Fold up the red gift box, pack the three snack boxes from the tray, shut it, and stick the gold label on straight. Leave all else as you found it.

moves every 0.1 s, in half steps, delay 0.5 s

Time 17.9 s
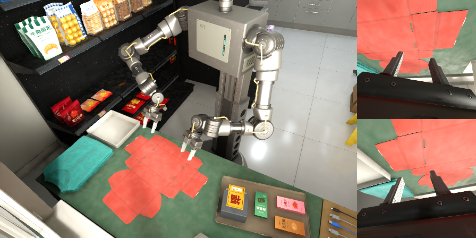C544 R440737470475589462578495437060e419643538 L498737422463589475565505424059e589695431

hold
hold
hold
R500502503
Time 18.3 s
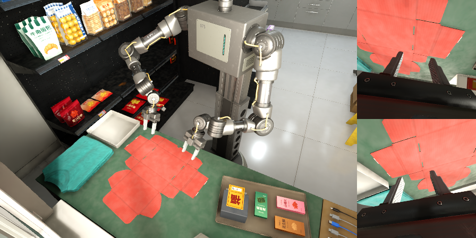C544 R440737469478590461577491437060e419644541 L498738422463590476569509429059e590697436

L500500500
hold
hold
hold
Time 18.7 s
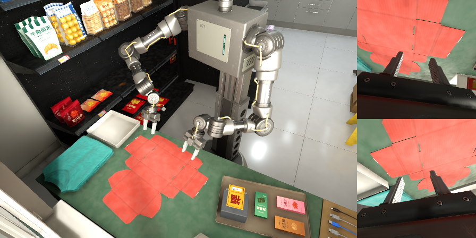C544 R440737469478589461577491437060e419644541 L498737422463590475569509428059e590697436

Re504514511
Re510536527
Re516554542 Le498500496
R500500503e521560546
Re526560542
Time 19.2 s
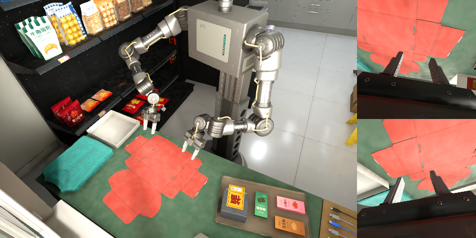C544 R440737470478589461577491437060e419644541 L498737422463590475569509428059e590697435

Re530560540
Re534560535
Re538560533
Re540558530
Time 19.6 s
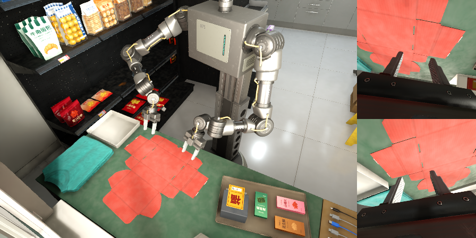C544 R440737470478590461577491437060e421652547 L498737422463590475569509428059e590696435

Re545558526
Re548556523
Re548552519
hold
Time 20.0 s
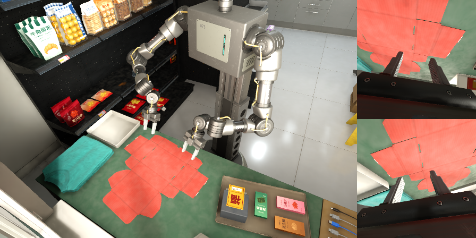C544 R440737470479590461577491437060e427663554 L498737422463590475569509428059e590697435

Re516516505
hold
hold
R500506500 L497504500
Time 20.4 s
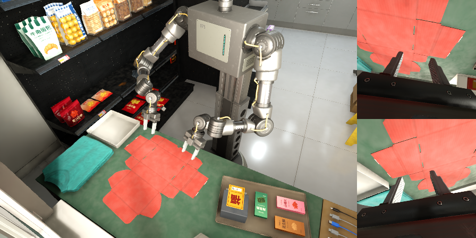C544 R440737470479590461577491437060e435673559 L498737422463590475569509428059e590696435

R498536496504500501500 L494536498500502497500
R493572492509500502500 L492572494499502492500
R491596488512500501500 L492596487498500489500
R490600487510500503500 L491602486498500489500
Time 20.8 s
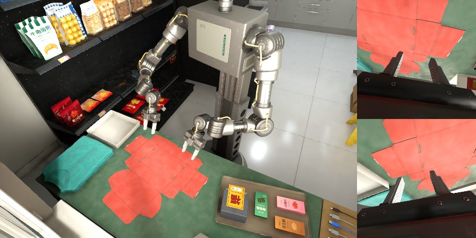C544 R440737470478590461577491437060e437676560 L498737422463590475569509428059e590696435

R490598490510500503500e520512460 L491598488498500489500
R492592494509500504500e521510456 L493592492498502489500
R494580495506500502500 L495580496
R497566498 L497566498
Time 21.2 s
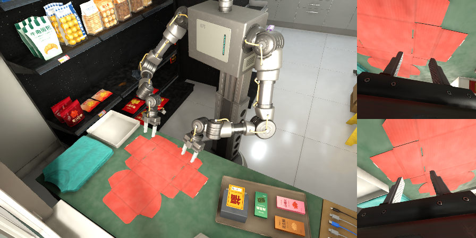C544 R439748469478591465577495437060e440678557 L497748421467591475569505428059e589692425

R500538500 L500538500
R506514505 L502514501
R523514520503506500500 L511512508501506498500
R541514538503510500500 L521512516503510500500
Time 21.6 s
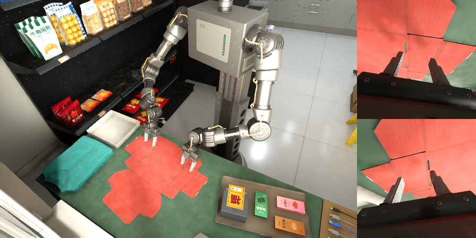C544 R438766467476593471577500437060e444680550 L495766419473593474569500428059e582690422

R556514552502512497500 L530512523503514500500e528498489
R558514556502512497500 L534512528503514500500e526498489
R542514541 L529512522
R522510521 L513508510
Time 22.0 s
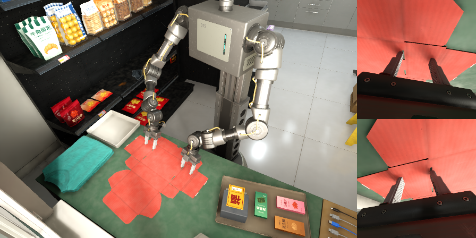C544 R438769467475592470577500436060e446681549 L495769419472592473568499427060e581690422

R489492494 L494490485
R465472474502500494500e488488479 L476472462506496499500
R433466450e481478456 L452466431507492500500
R418474433498500493500e479472434 L438474416507490500500
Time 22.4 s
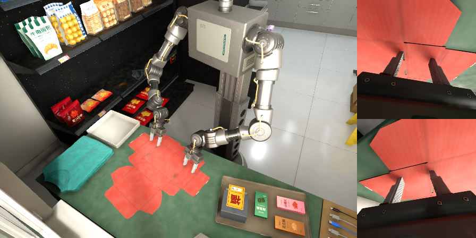C544 R447769475473592472571500430060e448684557 L500769423470592475562500422059e585689420

R410488427499500492500e483470420 L431486408507488500500
R404488425499500492500e484464411 L429490404506488502500
R404488425499500494500e490458403 L428490403508488503500
R410490430498500496500e496454399 L433490410506490502500
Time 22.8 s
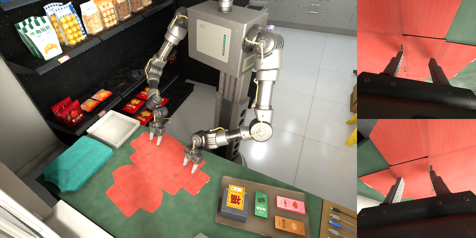C544 R441765471475593472571499430060e446682554 L496765417471593477564501423059e583689419

R440492453498500496500 L456490439
R473496480 L482496474502498501500
hold
hold
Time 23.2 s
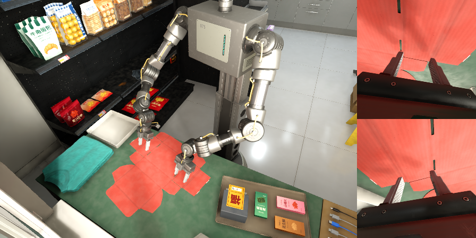C544 R424763457479594472571495430060e443676538 L483763399471594479569505428059e569684416

L502498501
hold
hold
R498502499 L500502497
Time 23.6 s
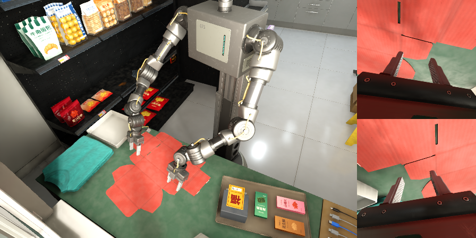C544 R416762451481594471571493430060e443671529 L477762392471594481571507430059e561681415

L500502497
hold
hold
hold
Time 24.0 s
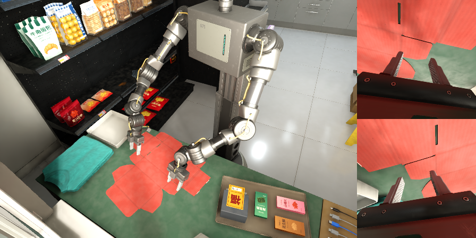C544 R416762451481594471571493430060e443671529 L477762392471594480571507430059e561681415

R494520488500498500500 L500520497500496500500
R490538480500496500500 L500536493
R493542480500496500500 L499542494500496500500
R500530487 L497530498
R504516491 L492516507
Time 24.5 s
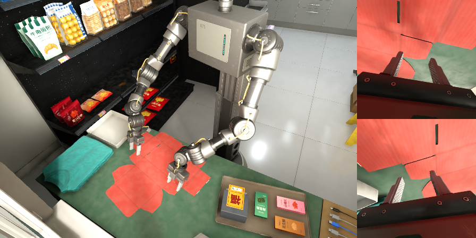C544 R416762451481594471571493430060e443671528 L477762391471594480571507430059e560681415

R510506493 L489504512
R510500493 L489500512
R509494494 L492494507500500500500
R508482493502498501500 L494482505498500499500
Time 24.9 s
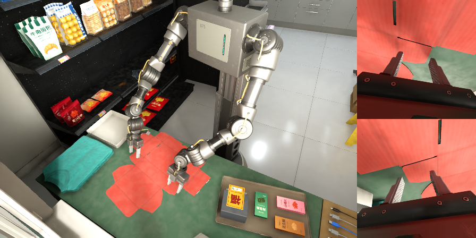C544 R415768448482594471573493432060e449670518 L477768390471594480573508432059e557681417

R509470492502500504500 L491470508497500498500
R512462491 L489462512
R514464491500500500500 L488462513498502499500
R515466486 L484466515502502501500
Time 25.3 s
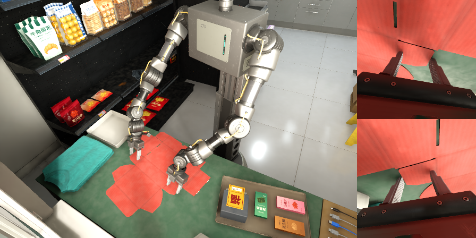C544 R415769447481594471573494432061e450670517 L476769391472594479573506432061e556681418

R515470486496498495500 L485470514505500504500
R498486499492498491500 L498486499508500509500
R484508515488498486500 L515508484512500514500
R478536519486500485500 L520538477514500515500
